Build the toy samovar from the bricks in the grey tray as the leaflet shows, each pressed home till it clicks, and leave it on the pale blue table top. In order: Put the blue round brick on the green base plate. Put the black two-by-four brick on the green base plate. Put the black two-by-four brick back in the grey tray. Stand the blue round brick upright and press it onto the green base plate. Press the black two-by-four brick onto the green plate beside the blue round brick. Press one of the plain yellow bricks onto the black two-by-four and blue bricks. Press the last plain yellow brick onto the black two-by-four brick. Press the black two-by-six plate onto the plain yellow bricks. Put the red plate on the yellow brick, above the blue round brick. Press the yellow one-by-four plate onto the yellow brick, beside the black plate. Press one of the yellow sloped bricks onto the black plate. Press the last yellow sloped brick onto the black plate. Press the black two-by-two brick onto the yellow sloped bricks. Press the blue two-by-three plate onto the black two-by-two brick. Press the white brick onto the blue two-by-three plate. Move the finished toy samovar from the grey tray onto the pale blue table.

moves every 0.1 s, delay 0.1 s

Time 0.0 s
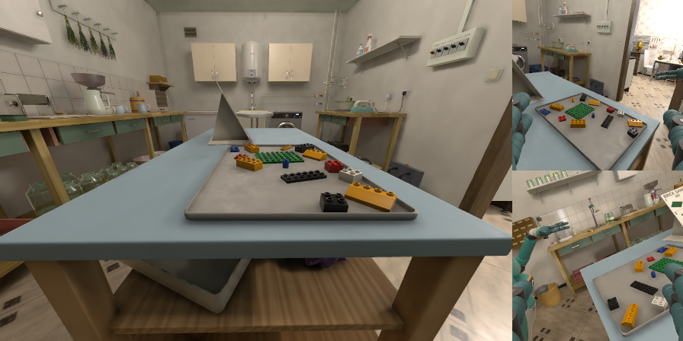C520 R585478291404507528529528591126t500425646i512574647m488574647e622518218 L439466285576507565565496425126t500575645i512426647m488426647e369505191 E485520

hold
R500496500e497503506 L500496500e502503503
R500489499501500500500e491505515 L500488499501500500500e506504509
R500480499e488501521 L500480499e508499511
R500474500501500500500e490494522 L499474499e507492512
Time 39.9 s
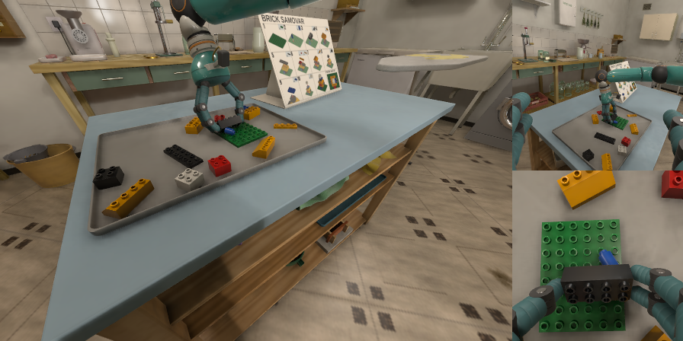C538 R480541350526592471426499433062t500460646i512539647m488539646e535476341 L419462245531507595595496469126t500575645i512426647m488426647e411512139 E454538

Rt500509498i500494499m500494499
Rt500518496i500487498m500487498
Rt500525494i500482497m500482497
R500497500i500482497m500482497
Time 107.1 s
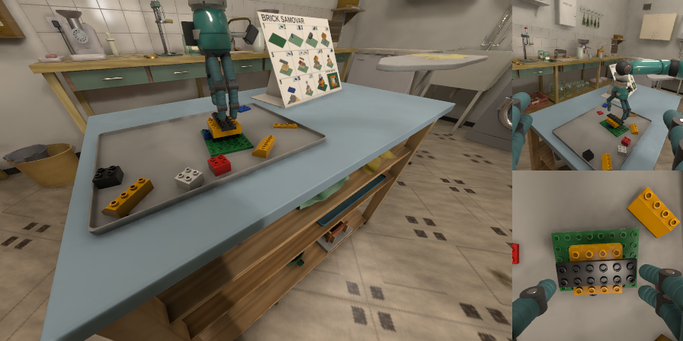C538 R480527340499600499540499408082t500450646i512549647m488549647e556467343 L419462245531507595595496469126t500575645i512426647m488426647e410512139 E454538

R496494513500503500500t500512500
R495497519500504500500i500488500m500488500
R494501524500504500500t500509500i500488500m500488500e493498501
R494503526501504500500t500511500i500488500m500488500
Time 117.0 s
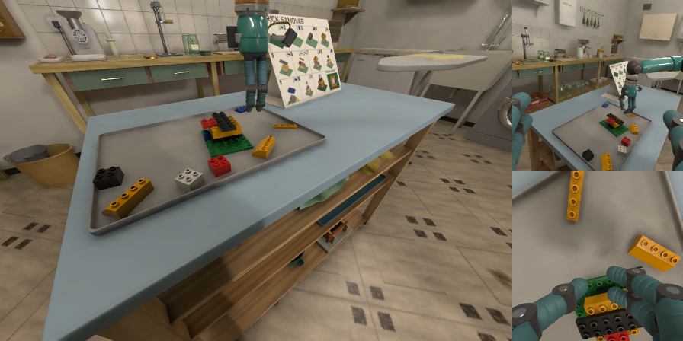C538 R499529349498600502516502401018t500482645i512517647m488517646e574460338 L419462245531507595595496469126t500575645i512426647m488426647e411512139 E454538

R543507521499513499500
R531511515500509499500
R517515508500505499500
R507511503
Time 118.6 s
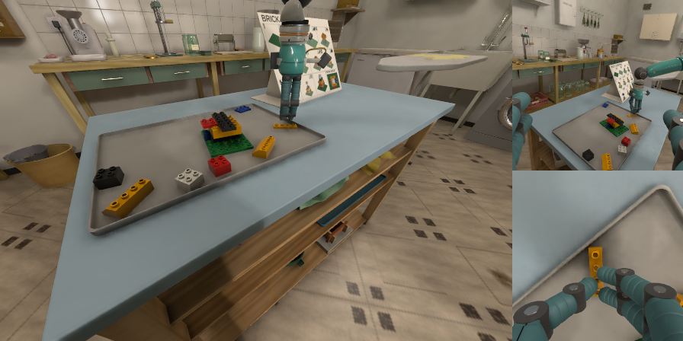C538 R518539358500600500496500400000t500492645i512507647m488507647e585456334 L419462245531507595595496469126t500575645i512426647m488426647e411512139 E454538

R500509500t500509496i500492497m500493497
R500510500t500516491i500486493m500487494
Rt500520488i500483491m500484492
R500502500t500513493i500489495m500489495
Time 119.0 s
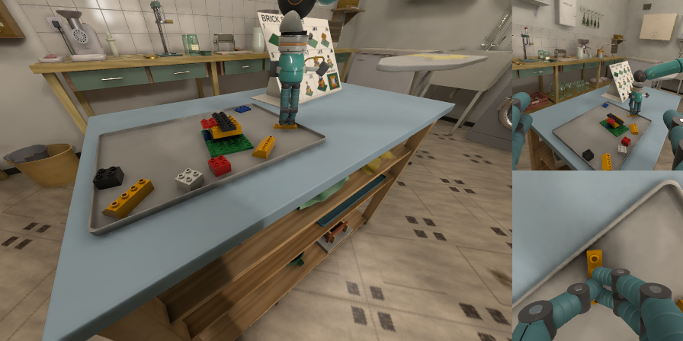C538 R518543358500600499496499400000t500497644i512502645m488503645e584458334 L419462245531507595595496469126t500575645i512426647m488426647e411512139 E454538

Rt500517490i500486493m500487493
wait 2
R497501501
R494501501501500500500
R493501502
R493501501
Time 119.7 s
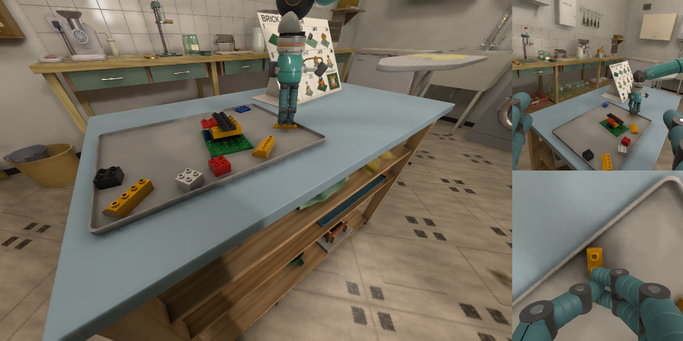C538 R517543358500600500496500400000t500498643i512501645m488502645e584458335 L419462245531507595595496469126t500575645i512426647m488426647e411512139 E454538

R495501501
hold
R499501500
hold
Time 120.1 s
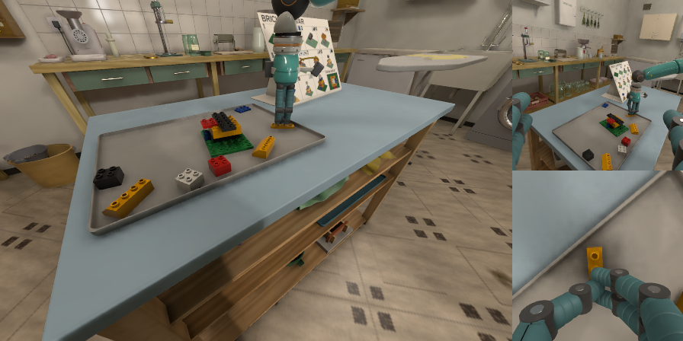C538 R515543359500600500496500400000t500498643i512501645m488502645e582460335 L419462245531507595595496469126t500575645i512426647m488426647e411512139 E454538

R499500500i500487493
R499492500500499500500t500505496i500497497m500498498
R499483500500497500500t500485501i500512500m500517501
R500480500500490500500t500472503i500526502m500523502
R500483499500482500500i500524502m500529502
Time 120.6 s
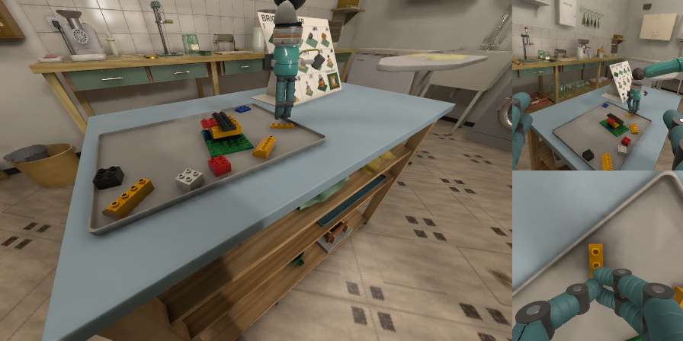C538 R515539359500600500500500400000t500493643i512506644m488508645e583458335 L419462245531507595595496469126t500575645i512426647m488426647e411512139 E454538

R500490499499479500500t500478501i500522501m500521501
R500496500499479499500t500488500i500514500
R500499500500479499500
R500499499500478500500
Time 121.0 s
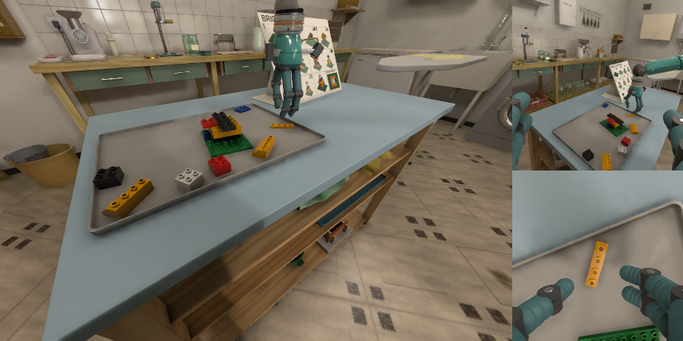C538 R515535358501600500530500405048t500466646i512531646m488533647e584456334 L419462245531507595595496469126t500575645i512426647m488426647e411512139 E454538

R501499499500478500500
R500499499499479500500
R500499499499479500500e499495500
R500499499500478500500
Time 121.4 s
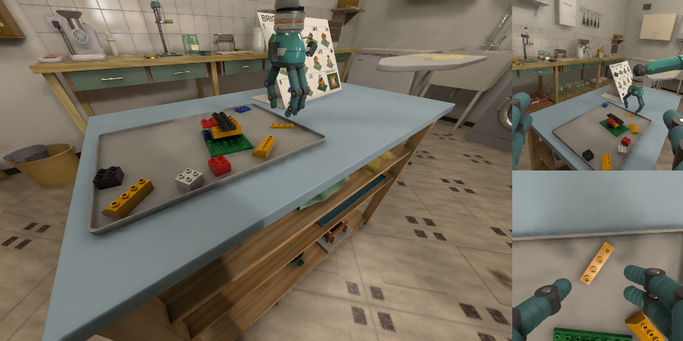C538 R515534358500600500559500419052t500465646i512534647m488534646e584456334 L419462245531507595595496469126t500575645i512426647m488426647e411512139 E454538

R500499500500479500500
R500499499499479500500
R500499499499479500500
R500499499500478500500
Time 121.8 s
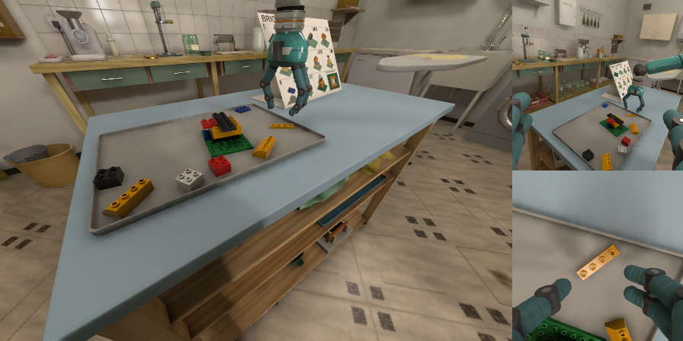C538 R515534358500600500582500442052t500465646i512534647m488534646e584454334 L419462245531507595595496469126t500575645i512426647m488426647e411512139 E454538

R500499499500478500500
R500499499500479500500
R500503500500483500500
R500506500500487500500
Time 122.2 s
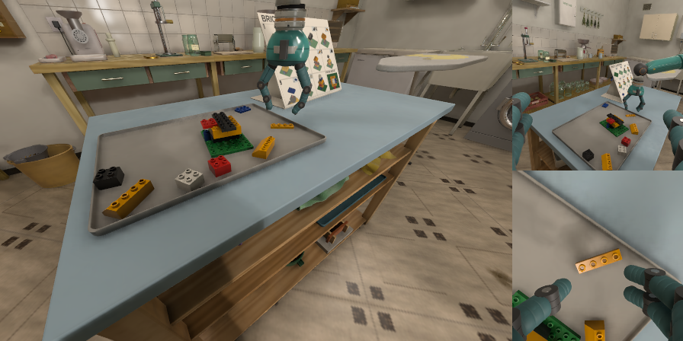C538 R515534357500600500596500470052t500465646i512534647m488534646e584454334 L419462245531507595595496469126t500575645i512426647m488426647e411512139 E454538

R500505500
R500502500500498500500
hold
hold
R502510500
